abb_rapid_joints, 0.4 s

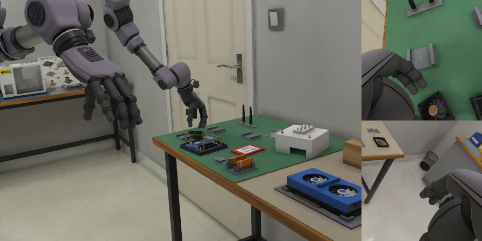R joints -14 8 119 5 -68 4, 400 -300 303, 0 0 -100, 100 0 0, 96, tips 15 -12 123, 26 105 124, 5 106 125, -16 106 122, -40 102 103. L joints -33 19 73 -6 -34 101, 131 467 52, 7 -32 -95, -14 -94 31, 58, tips 15 -10 124, 24 -83 125, 5 -84 125, -11 -40 66, -27 -38 60. Torso joints 763. Base. Camera 893 -809 475, -53 81 -26, 84 53 -7
T_ROB_R: MoveAbsJ [-14.1,7.8,119.1,5.3,-67.8,4.0], vmax, fine, tool0;
T_ROB_R: g_MoveTo 96.0;
T_ROB_R: Set_thumb [15.0,-12.1,123.1];
T_ROB_R: Set_index [25.9,105.4,124.4];
T_ROB_R: Set_middle [5.0,106.3,125.3];
T_ROB_R: Set_ring [-16.1,106.2,121.7];
T_ROB_R: Set_little [-39.7,102.0,103.2];
T_ROB_L: MoveAbsJ [-32.7,19.3,73.1,-6.1,-34.1,101.0], vmax, fine, tool0;
T_ROB_L: g_MoveTo 58.2;
T_ROB_L: Set_thumb [15.1,-10.2,124.3];
T_ROB_L: Set_index [23.8,-83.3,125.4];
T_ROB_L: Set_middle [5.0,-83.5,125.3];
T_ROB_L: Set_ring [-11.3,-40.0,65.7];
T_ROB_L: Set_little [-27.0,-37.6,60.0];
Set_torso [763.4];
Set_base [0.0,0.0,0.0];

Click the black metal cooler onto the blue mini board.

T_ROB_R: Set_thumb [15.0,-12.0,123.1];
T_ROB_L: MoveAbsJ [-28.3,16.6,64.8,-9.5,-30.0,101.5], vmax, fine, tool0;
T_ROB_L: g_MoveTo 47.5;
T_ROB_L: Set_thumb [15.1,-15.3,124.3];
T_ROB_L: Set_index [23.7,-77.3,125.4];
T_ROB_L: Set_middle [5.0,-77.6,125.3];
T_ROB_L: Set_ring [-11.3,-40.0,66.0];
T_ROB_L: Set_little [-27.0,-37.6,60.3];
Set_base [0.2,0.1,0.0];
